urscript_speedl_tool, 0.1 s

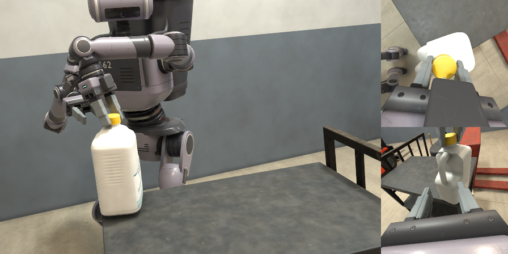R -344 297 1208, 62 31 -72, -76 0 -65, 52. L -240 263 1036, 31 94 -15, -43 0 -90, 46. Camera 536, -2 28 96, 100 7 0

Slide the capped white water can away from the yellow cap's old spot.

speedl(in_tool([0.000, 0.000, 0.000, 0.00, 0.00, 0.00]), a=5) # right
rq_move(114) # right
speedl(in_tool([0.003, 0.004, -0.057, 0.00, 0.00, 0.00]), a=5) # left
rq_move(156) # left
